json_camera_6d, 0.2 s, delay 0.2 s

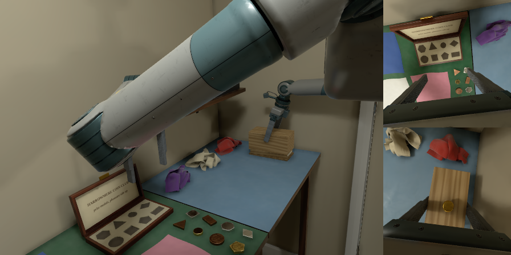R 401 42 1410, -17 87 46, 58 -29 76, 103. L -136 131 872, 8 95 29, 60 -28 75, 128. Base. Camera 589, -8 -95 -30
{"right": {"position": [0.401, 0.042, 1.410], "rotation": [-0.799, -0.394, 0.454, 0.576, -0.288, 0.765], "gripper": 0.103}, "left": {"position": [-0.136, 0.131, 0.872], "rotation": [-0.800, -0.117, 0.589, 0.595, -0.280, 0.753], "gripper": 0.128}, "base": [0.000, 0.000, 0.000]}

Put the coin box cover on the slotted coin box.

{"right": {"position": [0.402, 0.045, 1.411], "rotation": [-0.800, -0.393, 0.454, 0.576, -0.289, 0.764], "gripper": 0.093}, "left": {"position": [-0.136, 0.131, 0.872], "rotation": [-0.800, -0.116, 0.589, 0.595, -0.281, 0.753], "gripper": 0.128}, "base": [0.000, 0.000, 0.000]}
